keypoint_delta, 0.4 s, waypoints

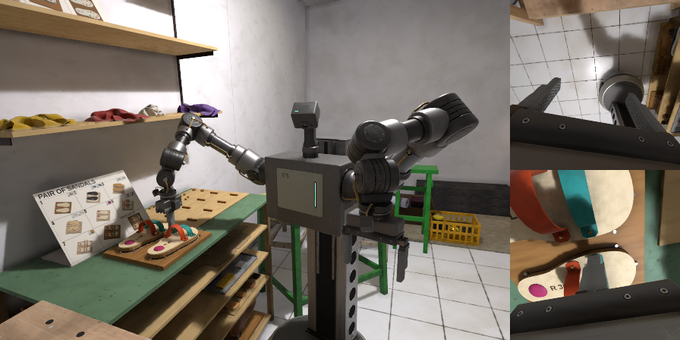R -375 499 1244, 0 100 0, 42 0 91, 0. L 246 378 647, 0 100 0, -72 0 69, 110. Base. Camera 568, -1 22 98, 100 5 0

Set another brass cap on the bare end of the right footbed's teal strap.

R483477574488499476512499527 L501498501499500501499500501 B500500500
